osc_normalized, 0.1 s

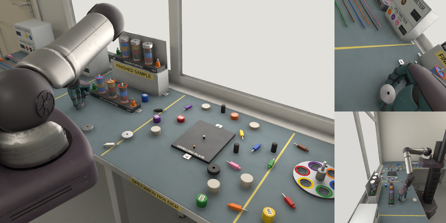R 351 566 15, 0 0 -100, 66 75 0, 37, tips 15 20 124, 24 71 125, 6 71 125, -10 40 65, -21 39 59. Base. Camera -9 -525 665, 51 67 -55, 78 -62 -4

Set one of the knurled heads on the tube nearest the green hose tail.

[0.000, 0.000, 0.000, 0.000, 0.000, 0.000, 0.57, 0.001, 0.007, -0.004, 0.000, 0.000, 0.000, 0.000, -0.008, -0.004, 0.000, 0.000, 0.000, 0.000, 0.000, 0.000, 0.000, 0.000, 0.000]
